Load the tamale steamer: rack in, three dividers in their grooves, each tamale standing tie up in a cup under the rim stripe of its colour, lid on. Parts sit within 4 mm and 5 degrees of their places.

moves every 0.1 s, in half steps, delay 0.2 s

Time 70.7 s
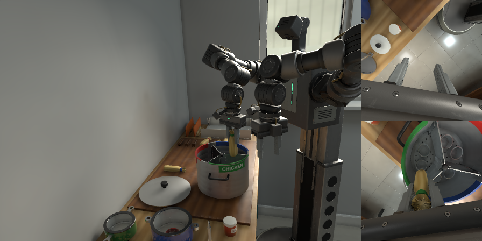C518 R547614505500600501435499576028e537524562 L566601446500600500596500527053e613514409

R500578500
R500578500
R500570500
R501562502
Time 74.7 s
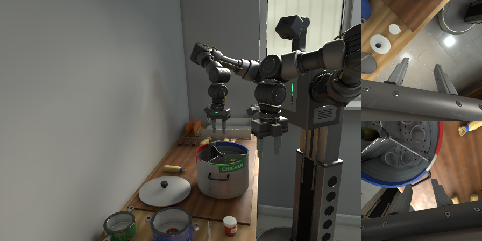C518 R538620556500600500415500553042e523522609 L566601445500600500596500527053e613513409

R495552604502496499500
R498554602503494501500e498542591
R501558600501494502500e505546589
R503558599500492500500e512550594
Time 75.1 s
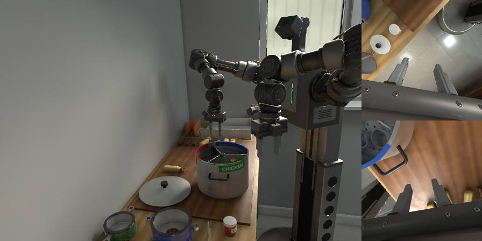C518 R536630576500600500414500551042e521529624 L566601446500600500596500527053e613513409

R506558600500490500500e520558601
R508558599500488500500e531574611
R512558599500484500500e541572610
R516558597500482500500e550560600
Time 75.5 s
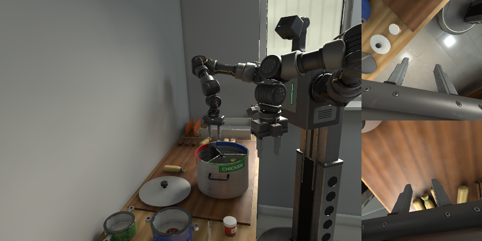C518 R537644599500600500410500544042e526544651 L566601446500600500596500527053e613514409

R516556585500482500500e553562590
R514554570500484500500e554560580
R509542545501490502500e536544548
R503528521501496502500e516524521
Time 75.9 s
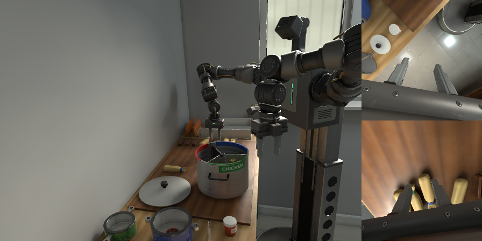C518 R540655616500600500406501533042e534554667 L566601446500600500596500527053e613514409

R498514505
hold
hold
hold
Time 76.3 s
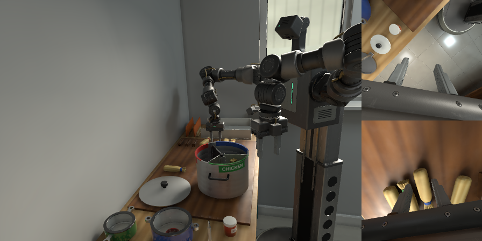C518 R541660621500600500405500530042e539561674 L566601446500600500596500527053e613513409

R500504500
R500512500
R499524498
R497536499500498500500
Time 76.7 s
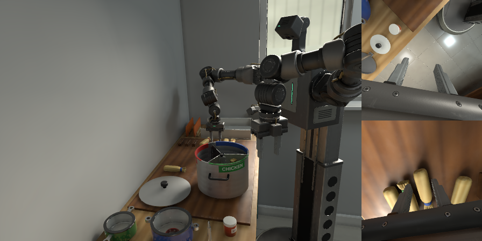C518 R541661620500600500405500530042e539561673 L566601446500600500596500527053e613513409

R500546500
R500546500
R500534500
R500520500
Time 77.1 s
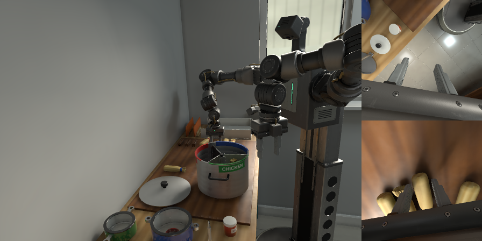C518 R541669620500600500404500530042e539565672 L566601446500600500596500527053e613513409

hold
hold
hold
R500500500500500500487
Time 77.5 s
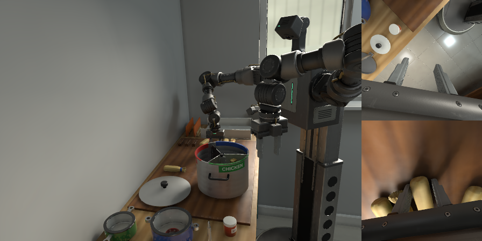C518 R541672620500600500404500530042e538569671 L566601446500600500596500527053e613513409

hold
hold
hold
hold
hold
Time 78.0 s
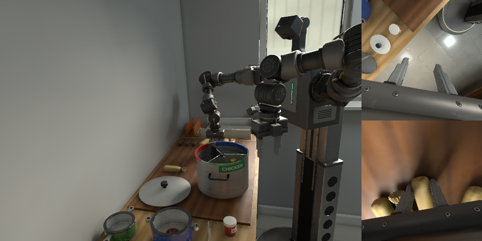C518 R541673620500600500404500530033e538569671 L566601446500600500596500527053e613513409

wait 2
R500492500 L496500514503494501500
R500482500 L490498531505486502500
R501464497499504498500 L480496557513476502500
R499444494497510499500e501462506 L470494581517466502500e469496518
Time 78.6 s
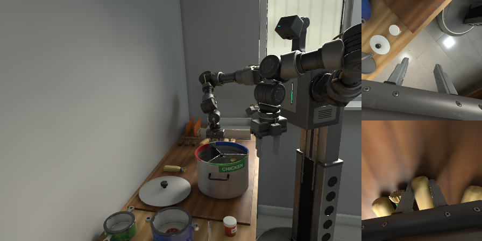C518 R541671620500600500404500530032e538568672 L566601448500600501595500530053e612513409

R494434481494526497500 L465494596522460502500e462496522
R489434467487546493500 L464494603523456501500e459502521
R485442453481566488500 L463492606525456500500e457508522
R484448443479580484500 L463492606524456498500e455510523
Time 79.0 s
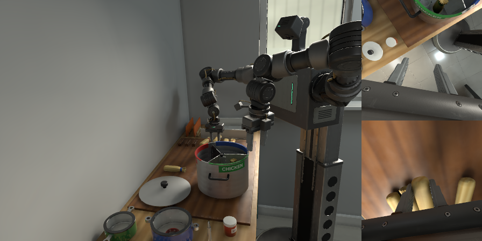C518 R540660617501600496410503543032e539562673 L559600465497599514585496553053e606513413

R482448439479586480500 L462492607526456497500e454512524
R479448438479586475500 L462492607527456494500e452514525
R479450438482584471500 L462492604527456491500e451518528
R481448437481584467500 L461490605529456490500e450520530
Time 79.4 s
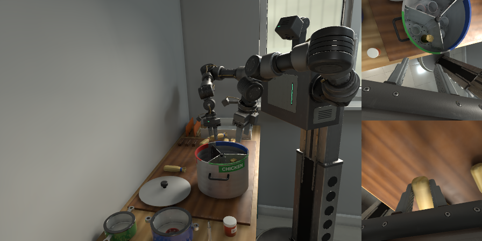C518 R536648606506598479449521583032e541556675 L552598487492595529564483575053e596514419

R481448437482582464500 L461490605528458489500
R480448440485582460500 L463490606528460489500
R480448440486580455500 L463490606529460486500
R482448439485576453500 L462490604531460485500
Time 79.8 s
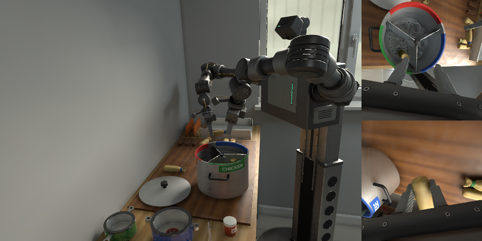C518 R532637592511591461513538592032e541554675 L544596510489589544536463586053e585518426

R481446437485574449500e494496494 L462490604530462483500e451530544
R482446439487572445500 L462490604530464481500e452528550
R482448444489568444500 L462490600529466482500e455534546
R482452448490560446500 L466492590527468483500e459542541
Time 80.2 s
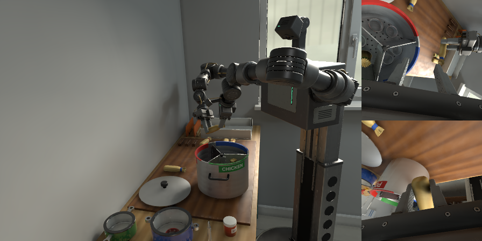C518 R527625578516580443576527559032e540553674 L535594535484579559502440580053e571526437

R486462459492544457500 L476492567520476486500e470532533
R491476473496528472500 L484496541513486490500e482518521
R498490488499514487500 L492498518507494496500
R502496495
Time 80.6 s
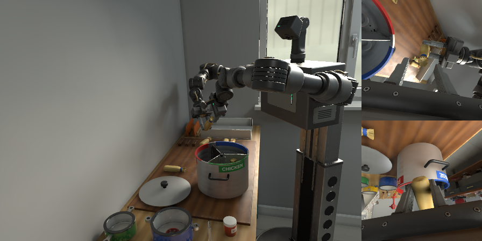C518 R524618570519572433595504531032e538554672 L530593549482572567483431570053e565531444

L502498499
hold
L500500500
L499504503
